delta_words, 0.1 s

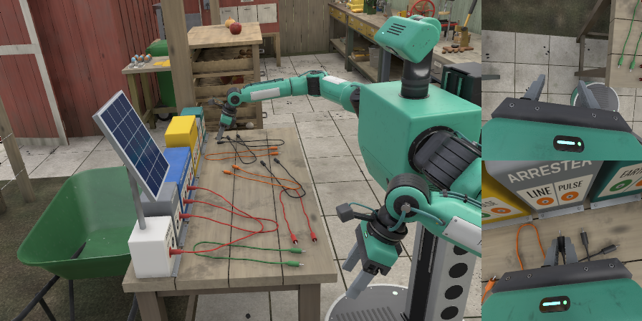R -155 710 1734, -42 91 2, 2 -1 100, 14. L 177 576 618, -42 91 5, 13 0 99, 66. Base. Camera 1610, -3 44 90, 100 8 0

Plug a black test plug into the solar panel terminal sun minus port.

R right 1 up 51 away 1 tipleft 3 close 13 L right 0 tipaway 0 B500500500
